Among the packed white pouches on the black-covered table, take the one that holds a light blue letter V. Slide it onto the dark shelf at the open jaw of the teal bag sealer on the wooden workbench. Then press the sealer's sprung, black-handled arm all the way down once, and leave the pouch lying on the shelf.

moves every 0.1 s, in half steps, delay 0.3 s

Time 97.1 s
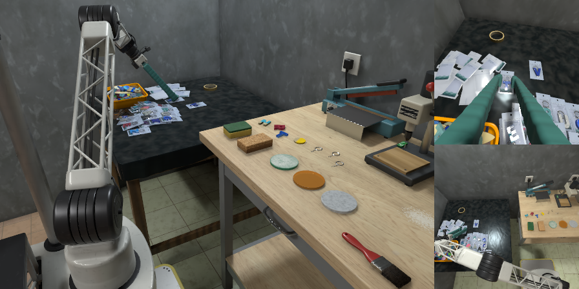C528 R432657707552582525545498411036e398532558

R459502478497498506500
R466502480497498506500
R472500483497498506500
R476500487
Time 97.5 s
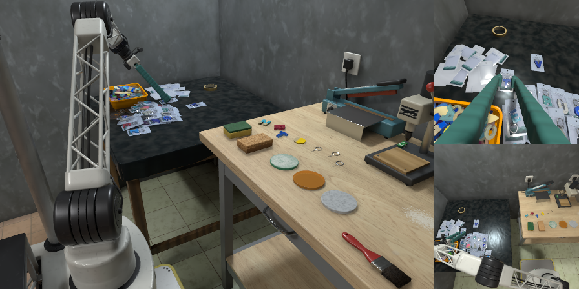C528 R422657702550583526547500412036e393529555

R486500491
hold
hold
hold
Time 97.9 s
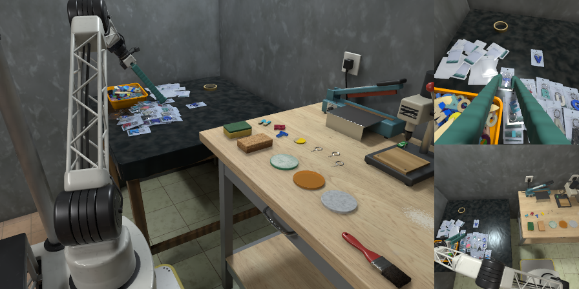C528 R416657699547585525548500412036e392526553

R499502499
R496502499499500501500
R493502496
R489502494500500503500
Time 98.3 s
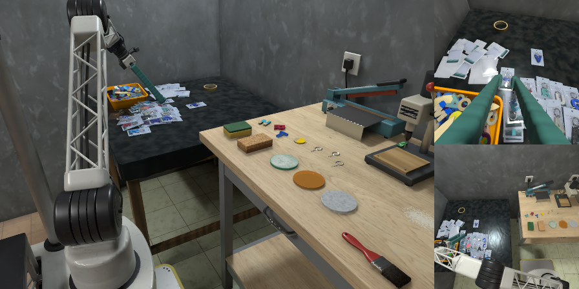C528 R416657699547585525548500412036e392526553

R486502491500500503500
R487502493
R493502496499500501500
hold
